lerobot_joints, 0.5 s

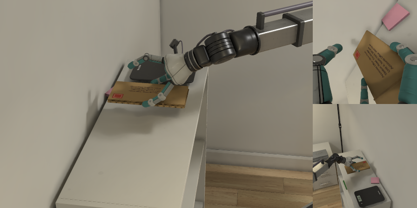R joints 7 120 120 -47 -47 -123, 876 -238 123, 61 -61 -50, -35 35 -87, 121, tips 0 -65 147, 62 34 146, -62 33 146. Torso joints 816. Camera 1596 877 842, -48 -71 -51, -82 57 -2
{"j1.pos": 7.4, "j2.pos": 120.3, "j3.pos": 120.3, "j4.pos": -46.5, "j5.pos": -46.6, "j6.pos": -122.9, "grip.pos": 85, "thumb_x.pos": 0.0, "thumb_y.pos": -64.6, "thumb_z.pos": 147.0, "index_x.pos": 61.9, "index_y.pos": 33.8, "index_z.pos": 145.5, "middle_x.pos": -62.1, "middle_y.pos": 33.3, "middle_z.pos": 145.5, "t1.pos": 816.1}

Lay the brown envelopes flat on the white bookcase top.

{"j1.pos": 7.4, "j2.pos": 120.4, "j3.pos": 120.4, "j4.pos": -46.6, "j5.pos": -46.6, "j6.pos": -122.9, "grip.pos": 75, "thumb_x.pos": 0.0, "thumb_y.pos": -64.6, "thumb_z.pos": 146.9, "index_x.pos": 28.5, "index_y.pos": 26.2, "index_z.pos": 146.1, "middle_x.pos": -28.3, "middle_y.pos": 26.1, "middle_z.pos": 146.1, "t1.pos": 797.2}
